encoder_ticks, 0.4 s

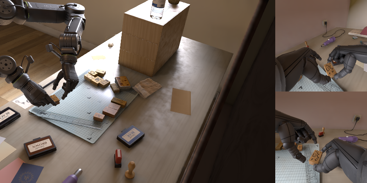R joints 76 0 -88 93 -146 62 -68, 477 233 123, -3 60 -80, 100 6 0, 24, tips 13 14 105, 13 63 105, 5 38 53, -8 34 48, -18 34 44. L joints 39 83 -41 123 78 -44 53, 477 266 151, 3 -51 -86, -100 -5 0, 37, tips 13 -5 104, 13 -73 105, 5 -37 62, -8 -34 55, -18 -33 50. Torso joints 615. Camera 1236 -74 789, -57 57 -59, 62 77 15
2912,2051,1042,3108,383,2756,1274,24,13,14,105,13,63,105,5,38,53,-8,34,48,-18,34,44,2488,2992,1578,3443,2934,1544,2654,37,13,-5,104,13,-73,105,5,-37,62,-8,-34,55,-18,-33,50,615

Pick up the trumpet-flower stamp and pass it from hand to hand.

2915,2060,1045,3115,387,2759,1274,8,15,35,100,16,42,100,5,37,53,-8,36,47,-18,35,43,2487,2991,1577,3444,2930,1545,2657,37,13,-5,104,13,-73,105,5,-37,63,-8,-34,55,-18,-33,49,615
